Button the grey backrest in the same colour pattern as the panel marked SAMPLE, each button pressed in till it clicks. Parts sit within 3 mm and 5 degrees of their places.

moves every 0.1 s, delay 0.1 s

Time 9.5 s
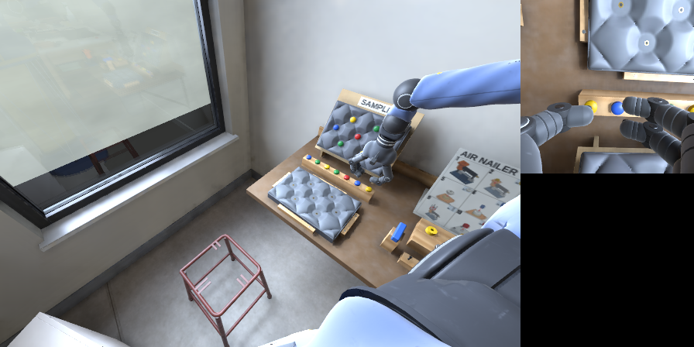C544 R608658406497600502428496569031t500472659i515526660m485526660e665516327 E475544

R521525498
R507508498
hold
hold
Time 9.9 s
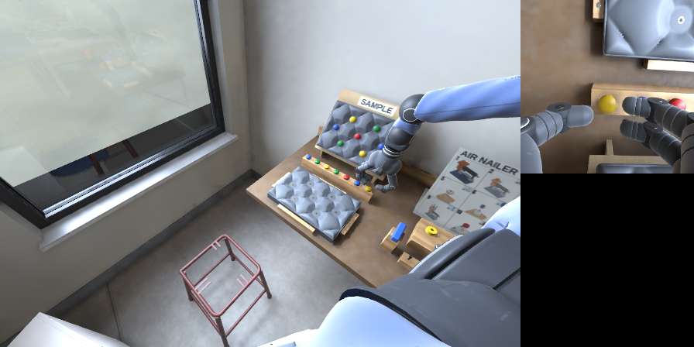C544 R615668405497600502428496569031t500472659i515526660m485526660e666520326 E475544

hold
hold
R500498500
R499498501
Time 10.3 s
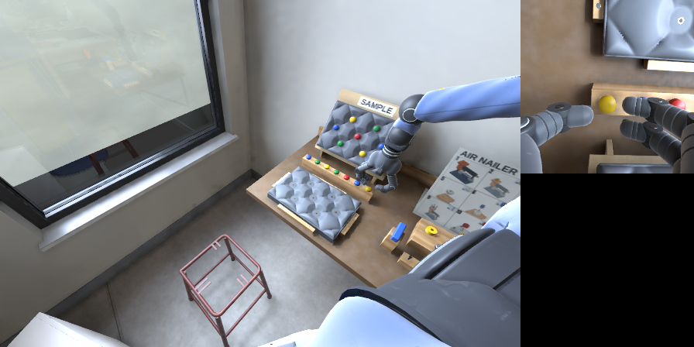C544 R615667406497600503428496569031t500472659i515526660m485526660e666520326 E475544

hold
hold
hold
R499499498
R499501498
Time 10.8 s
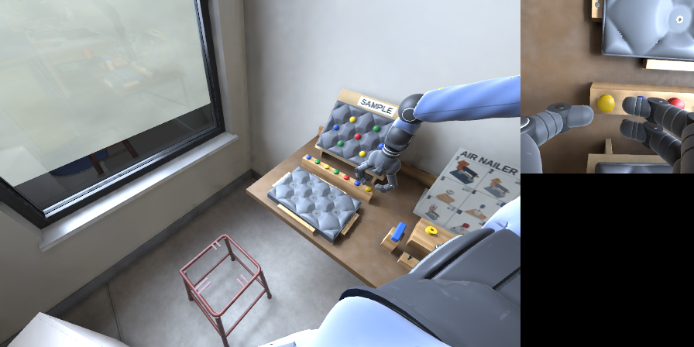C544 R615667406497600503428496569031t500472659i515526660m485526660e666521326 E475544

R500503498501500501500
R500504499
R500504499
R499504499
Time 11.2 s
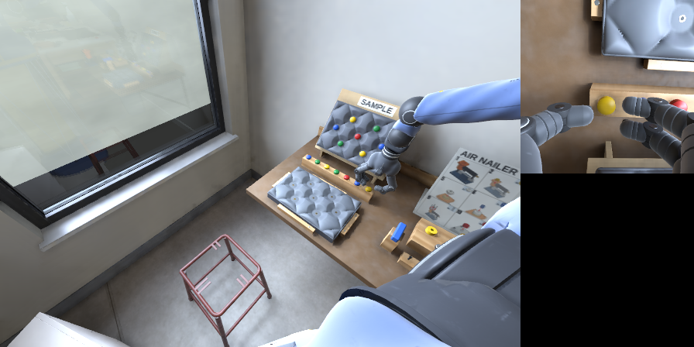C544 R615669406496600503428495569031t500472659i515526660m485526660e666521326 E475544

R500504498
R500504498
R500504498
R499504499
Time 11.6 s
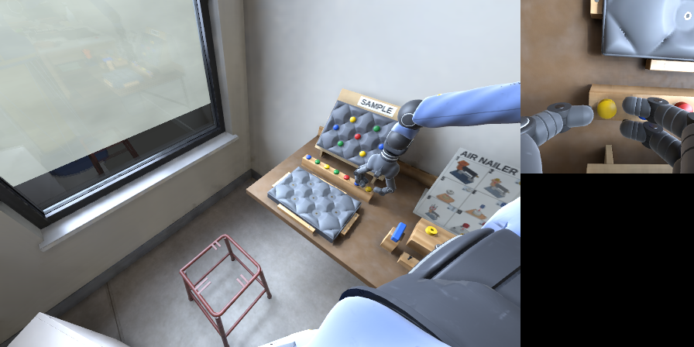C544 R615672406496600503428495569031t500472659i515526660m485526660e667524326 E475544

R499504499
R499503499
R500501499
R500501498
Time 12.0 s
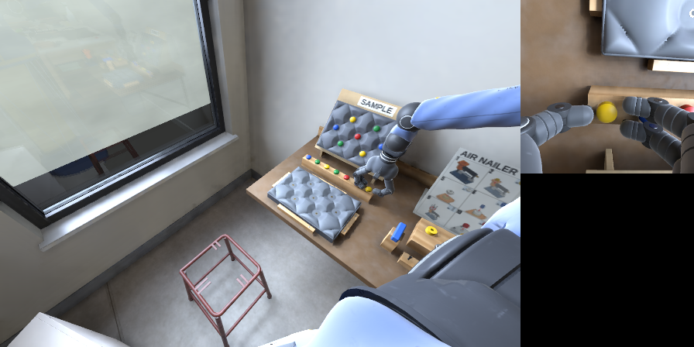C544 R615674406496600503428495569031t500472659i515526660m485526660e667527327 E475544

R499501498
R499502499
R500498499
R499498499
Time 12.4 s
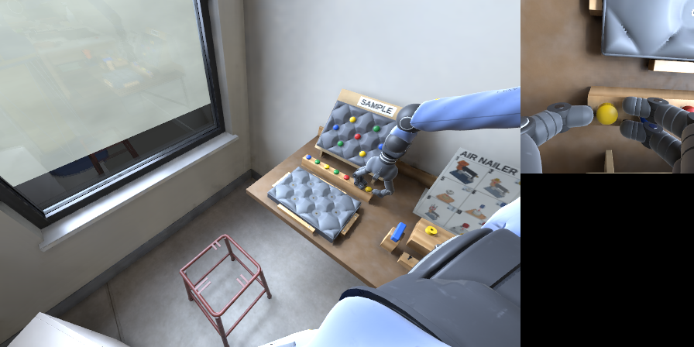C544 R615675406496600504428495569031t500472658i515526660m485526660e667528327 E475544

hold
hold
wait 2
Rt500504500i500495500m500495500
R500498499
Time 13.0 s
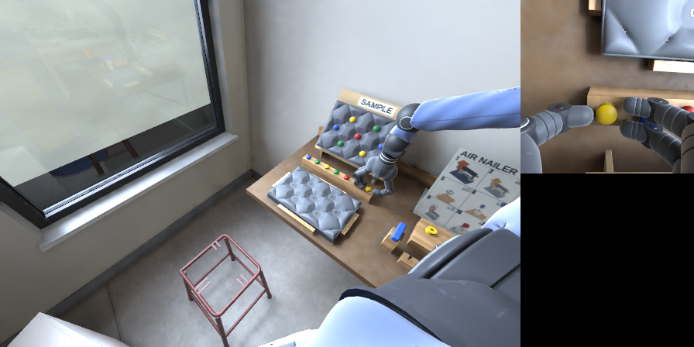C544 R615675406496600504428495569031t500473658i515526660m485526660e667528327 E475544

R500499499
R500500499t500503500i500496500m500495500
Ri500496500
Rt500497500i500496500m500496500
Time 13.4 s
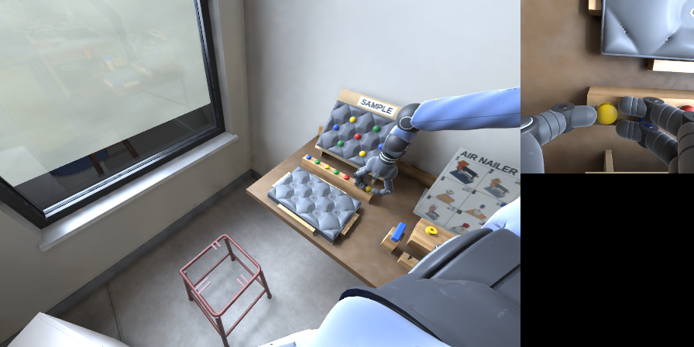C544 R615675406496600504428495569022t500477658i515521660m485520660e668528327 E475544

Rt500497500i500495500m500495500
Ri500496500
Ri500496500m500495500
Ri500495500m500495500
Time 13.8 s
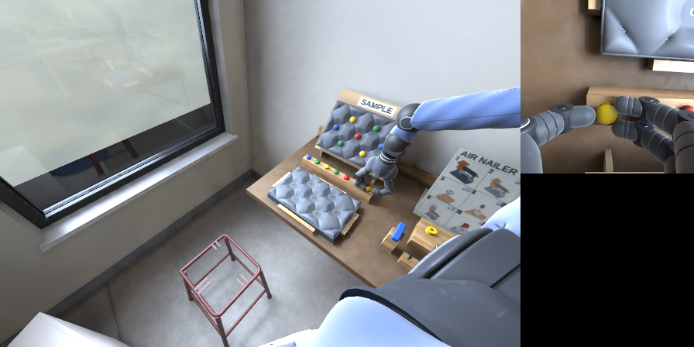C544 R615675406496600504428495569019t500475658i515516660m485515660e668528327 E475544

Rm500495500
Ri500495500m500501500
Rt500504499i500499499m500499499
Rt500507498i500498498m500497498
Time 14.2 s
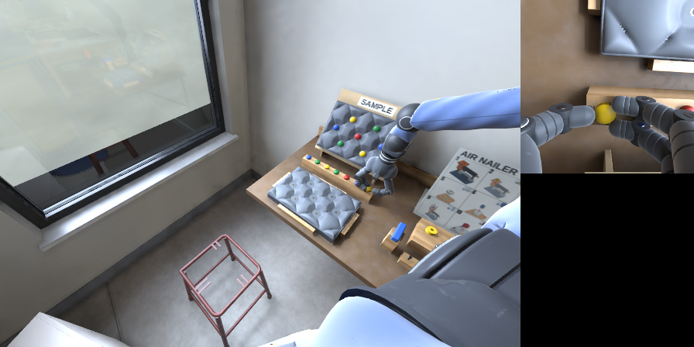C544 R615675406496600504428495569017t500474658i515514660m485513660e668528327 E475544

Rt500509497i500496497m500494497
Ri500495497
Rt500508498i500493497m500493497
hold
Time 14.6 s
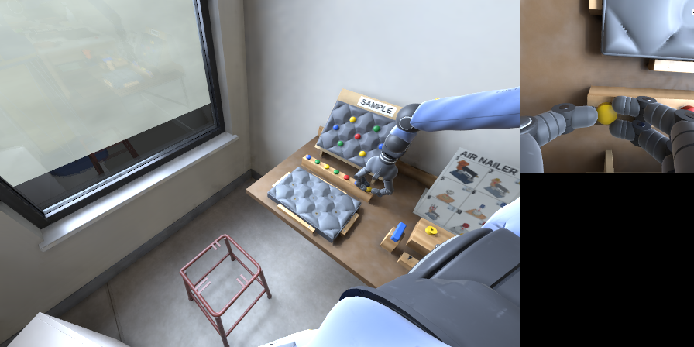C544 R615675406496600503428495569014t500478658i515515660m485513660e667528327 E475544

hold
R499494499
R499488499
R500482499
R498480497
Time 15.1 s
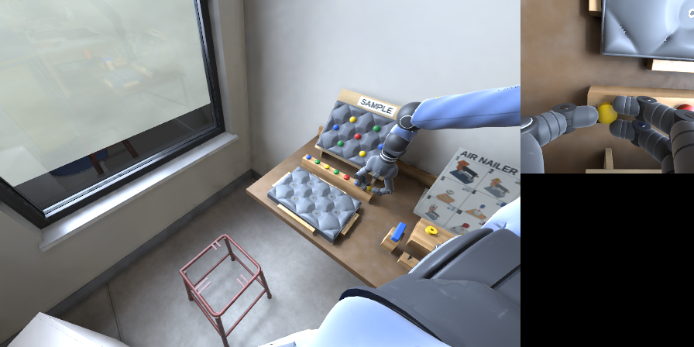C544 R615673406496600503428495569014t500478658i515515661m485513660e667526326 E475544

R487480492
R474481488
R461488482
R454496479e501522507
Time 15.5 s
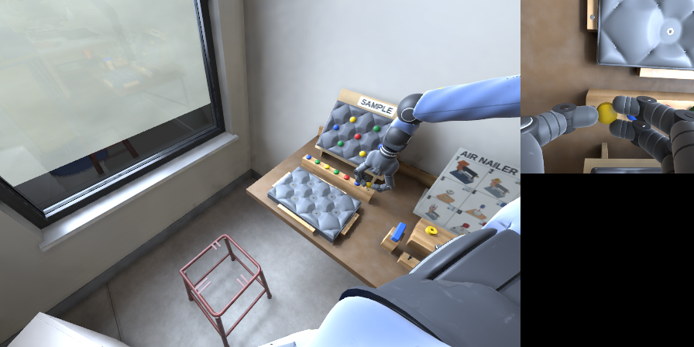C544 R610665403497600504428495569014t500478658i515515661m485513660e666520326 E475544

R458500480
R465500484
R469499485e502530505
R472499486e499523507
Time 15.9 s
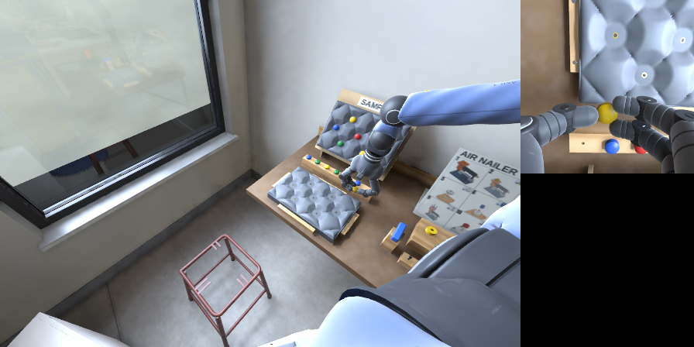C544 R592665396497600504428495569014t500478658i515515661m485513660e667530328 E475544

R476499488e495504510
R477499488e486483517
R477498490e482471520
R475498489e478468522
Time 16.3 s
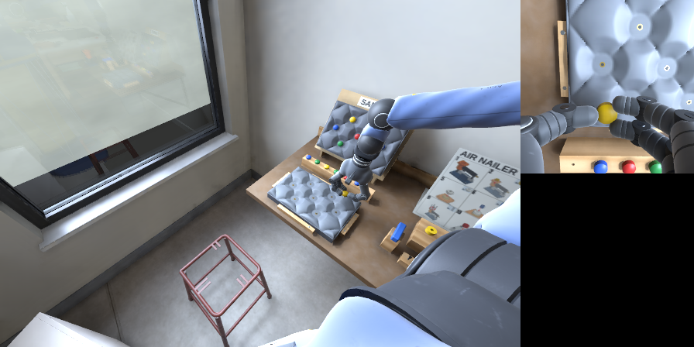C544 R581665391497600504428495569014t500478658i515515661m485513660e663530334 E475544

R470498486i500492495m500492496e473470525
R466499484
R461498482
R455498479
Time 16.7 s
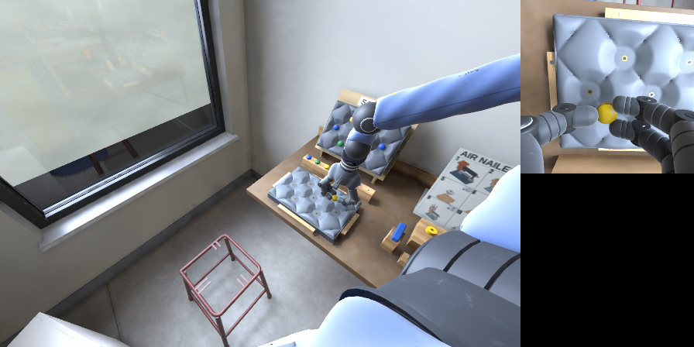C544 R569665385497600503428496569014t500478658i515515661m485513660e652516346 E475544

R462501482
R481504491
R497504498
R502502499
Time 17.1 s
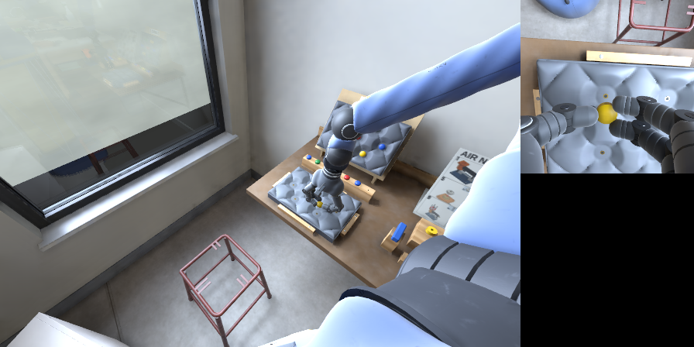C544 R555666379498600503428496569014t500478658i515515661m485513660e639511357 E475544

hold
hold
hold
R498508499
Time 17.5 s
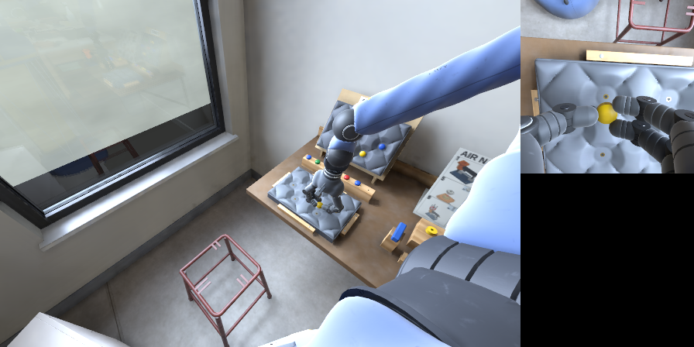C544 R555667379496600503428495569014t500478658i515515661m485513660e639512357 E475544

R498516499
R499516499
R499511499
R499508498
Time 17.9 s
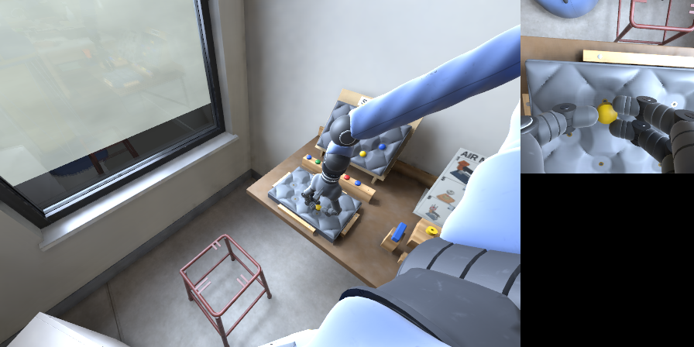C544 R555673379497600503428495569014t500478658i515515661m485513660e637514360 E475544

R500506498
R500505499
R499504499
R499502499
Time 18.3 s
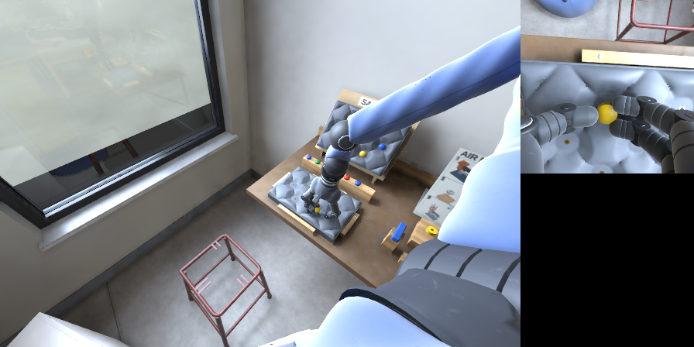C544 R555677379496600503428495569014t500478658i515515661m485513660e636516362 E475544

hold
hold
hold
hold
hold
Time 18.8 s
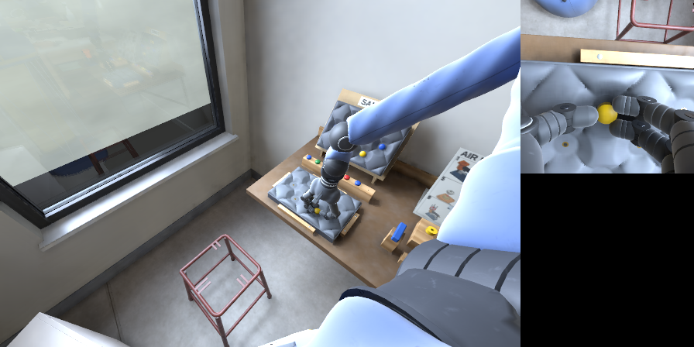C544 R555677379496600503428495569014t500478658i515515661m485513660e636516362 E475544

R500499498
hold
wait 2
Rt500503499i500496498m500496498
Rt500501500i500499500m500499500
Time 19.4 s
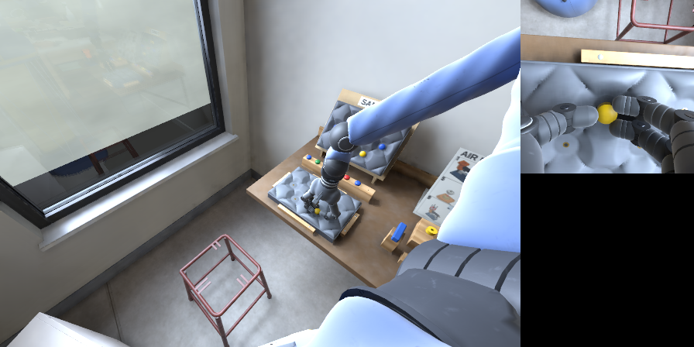C544 R555677379496600503428495569014t500478658i515515661m485513661e636517362 E475544

Rt500498500i500502500m500502500
Rt500497500i500503500m500503500
Rt500496500i500504500m500504500
hold
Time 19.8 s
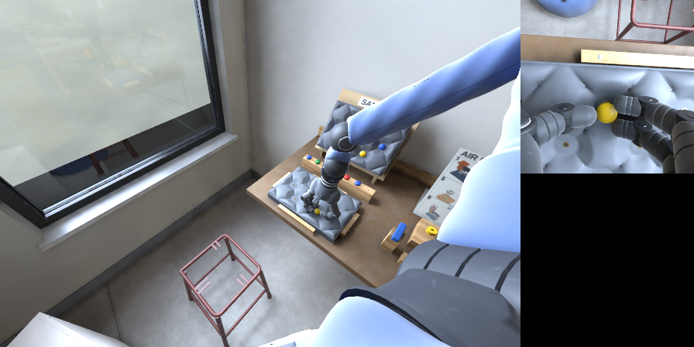C544 R555677379496600503428495569018t500476658i515517661m485516661e636517362 E475544

Rt500497500m500502500
Rt500497500
Rt500497500
hold
R499496499
R498492500
